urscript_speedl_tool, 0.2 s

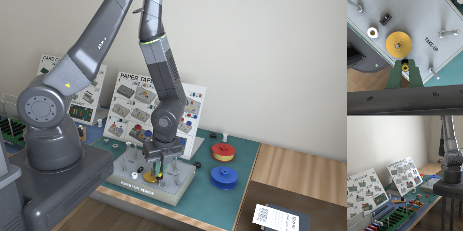R -25 550 731, -9 98 19, 91 0 42, 12. Base. Camera 1389, 2 43 90, 100 -4 0

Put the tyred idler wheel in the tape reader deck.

speedl(in_tool([0.000, -0.001, 0.020, 0.00, 0.00, 0.00]), a=5)
rq_move(255)
set_base([0.000, 0.000, 0.00])
